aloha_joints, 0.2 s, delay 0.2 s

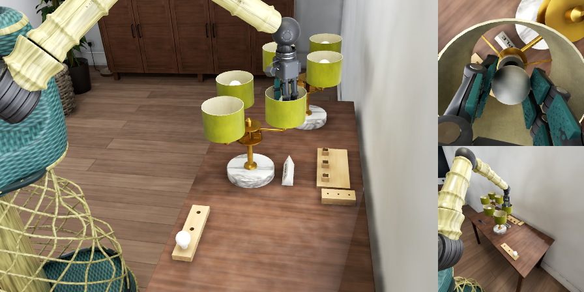R joints 127 -10 -27 81 33 -55 155, 868 -346 317, 0 -1 -100, 9 100 -1, 42. Torso joints 689. Base. Camera 144 -1369 937, 35 77 -53, 89 -46 -7
[2.210, -0.167, -0.471, 1.417, 0.573, -0.955, 2.704, 0.37, 0.689, 0.000, 0.000, 0.000]

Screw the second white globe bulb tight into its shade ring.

[2.209, -0.170, -0.475, 1.418, 0.579, -0.957, 2.721, 0.50, 0.689, 0.000, 0.000, 0.000]
